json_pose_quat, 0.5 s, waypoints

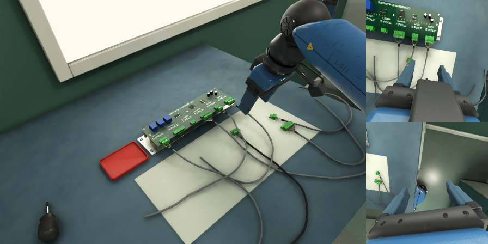R 645 -104 175, 1 0 -100, 52 -86 0, 94. L 572 180 74, 35 6 -94, 16 -99 0, 60. Camera 206 530 459, 69 -29 -67, -46 -88 -9
{"right": {"position": [0.645, -0.104, 0.175], "rotation": [0.000, 0.963, 0.269, 0.005], "gripper": 0.094}, "left": {"position": [0.572, 0.180, 0.074], "rotation": [0.017, -0.981, -0.080, -0.179], "gripper": 0.060}}

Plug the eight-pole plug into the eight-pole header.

{"left": {"position": [0.513, 0.122, 0.059], "rotation": [0.012, -0.982, -0.065, -0.175]}}
